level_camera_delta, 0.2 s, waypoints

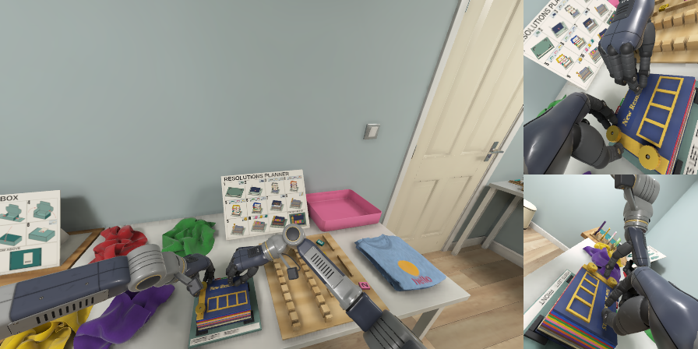R -84 533 362, -43 90 -8, -88 -44 -18, 0, tips 15 40 123, 16 59 125, 6 44 74, -10 40 66, -22 39 59. L -183 530 350, -1 100 0, -40 -1 -91, 29, tips 15 -25 124, 24 -69 126, 6 -69 126, -10 -40 66, -22 -39 60. Base. Head -12 24. Camera 616, 0 41 91, 100 0 0

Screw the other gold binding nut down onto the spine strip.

R498515499500500498526t498470504i500500500m500499500r500500500l500500500 L499500502500465500499t500500500i500500500r500500500l500500499 B500500500 E500500
